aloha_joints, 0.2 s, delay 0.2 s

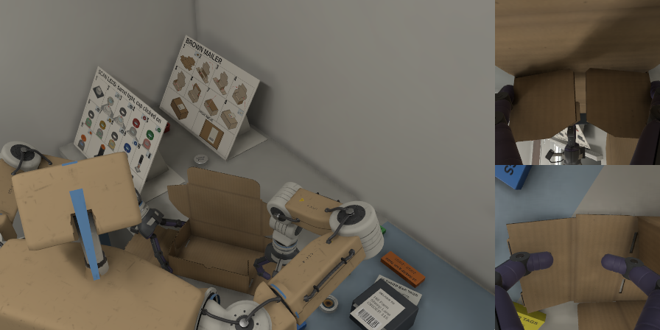R joints 110 35 -117 107 -67 9 71, 387 -253 834, 0 5 -100, 1 100 5, 48, tips 0 -33 130, 0 32 131. L joints 95 28 -122 93 -16 19 -19, 420 45 822, -1 -72 -69, 100 -2 0, 126, tips 0 85 140, 0 -77 145. Torso joints 429. Base. Camera -470 -447 1983, 72 24 -65, 31 -95 0
[1.660, 0.495, -2.131, 1.625, -0.281, 0.339, -0.323, 1.00, 0.000, 0.085, 0.140, 0.000, -0.077, 0.145, 1.912, 0.612, -2.043, 1.873, -1.168, 0.159, 1.244, 0.38, 0.000, -0.033, 0.130, 0.000, 0.032, 0.131, 0.429, 0.000, 0.000, 0.000]

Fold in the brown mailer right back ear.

[1.658, 0.493, -2.131, 1.622, -0.280, 0.339, -0.323, 1.00, 0.000, 0.067, 0.148, 0.000, -0.051, 0.152, 1.915, 0.618, -2.061, 1.792, -1.173, 0.184, 1.159, 0.38, 0.000, -0.033, 0.130, 0.000, 0.032, 0.131, 0.429, 0.000, 0.000, 0.000]
